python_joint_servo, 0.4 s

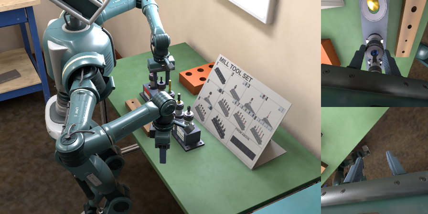R joints 105 108 -95 127 -88 101 37, 262 -450 1031, 0 0 -100, -30 -95 0, 54. L joints 99 25 -106 115 -88 76 -1, 365 56 963, 1 1 -100, -100 -1 -1, 41. Torso joints 430. Base. Camera 35 -1441 2014, 17 77 -61, 98 -21 0
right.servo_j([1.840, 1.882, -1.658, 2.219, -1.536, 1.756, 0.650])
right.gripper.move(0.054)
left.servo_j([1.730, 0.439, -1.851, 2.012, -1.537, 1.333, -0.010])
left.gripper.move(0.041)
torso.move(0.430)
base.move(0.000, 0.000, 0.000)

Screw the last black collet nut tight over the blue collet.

left.servo_j([1.705, 0.443, -1.828, 2.010, -1.545, 1.352, -0.879])
left.gripper.move(0.031)
